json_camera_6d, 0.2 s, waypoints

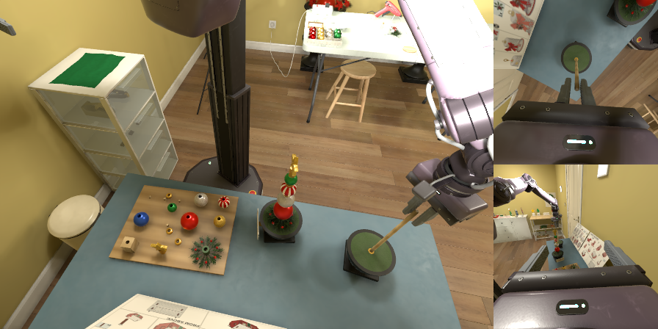R -532 -249 472, 86 44 -26, -50 60 -62, 110. L 356 107 513, -1 63 77, -31 -74 60, 18. Base. Camera 765, 1 -63 -78
{"right": {"position": [-0.532, -0.249, 0.472], "rotation": [0.117, -0.663, -0.740, -0.499, 0.604, -0.621], "gripper": 0.110}, "left": {"position": [0.356, 0.107, 0.513], "rotation": [-0.951, 0.235, -0.203, -0.310, -0.738, 0.600], "gripper": 0.018}, "base": [0.000, 0.000, 0.000]}

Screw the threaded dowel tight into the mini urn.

{"right": {"position": [-0.533, -0.249, 0.472], "rotation": [0.116, -0.663, -0.739, -0.499, 0.604, -0.621], "gripper": 0.110}, "left": {"position": [0.355, 0.108, 0.514], "rotation": [-0.939, 0.261, -0.223, -0.343, -0.730, 0.591], "gripper": 0.023}, "base": [0.000, 0.000, 0.000]}
